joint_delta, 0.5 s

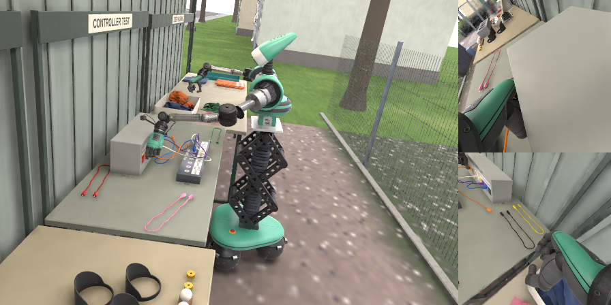R joints 64 79 -59 82 117 -67 -29, 485 -412 1037, -15 25 -96, 87 49 0, 16, tips 17 25 107, 17 68 108, 6 44 75, -10 41 66, -21 39 60. L joints 62 47 -62 53 38 -76 102, 589 520 883, 17 -9 -98, -2 -100 9, 0, tips 12 -37 104, 18 -59 107, 7 -45 63, -10 -43 56, -22 -42 51. Torso joints 316. Base. Camera 200 2245 1646, -1 -93 -36, -99 -4 13

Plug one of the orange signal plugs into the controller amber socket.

R502491500486498496496499t499500500i500500500m500500501r500500500l500500499 L513468497466493508491500t508480487i505522484m500500500r500501500l500500500 B500500500
